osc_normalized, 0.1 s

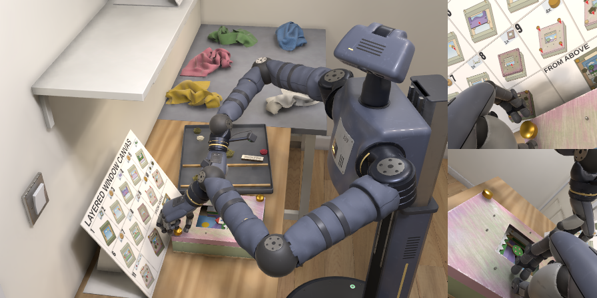R 453 -97 85, 8 25 -96, 24 93 26, 2, tips 15 39 123, 24 56 125, 6 56 126, -10 40 66, -21 39 60. L 585 34 88, 0 -1 -100, -99 13 0, 32, tips 15 -23 124, 24 -70 125, 6 -70 125, -10 -40 66, -21 -39 60. Base. Camera 554 1149 1165, -8 -81 -59, -99 11 -2

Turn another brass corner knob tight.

[0.000, 0.000, 0.000, 0.000, 0.000, 0.000, 0.54, 0.000, 0.000, 0.000, 0.000, 0.000, 0.000, 0.000, 0.000, 0.000, 0.000, 0.000, 0.000, 0.000, 0.000, 0.000, 0.002, -0.002, -0.002, 0.000, -0.002, 0.286, 0.35, 0.000, 0.000, 0.000, 0.000, 0.000, 0.000, 0.000, 0.000, 0.000, 0.000, 0.000, 0.000, 0.000, 0.000, 0.000, 0.000, 0.000, 0.000]
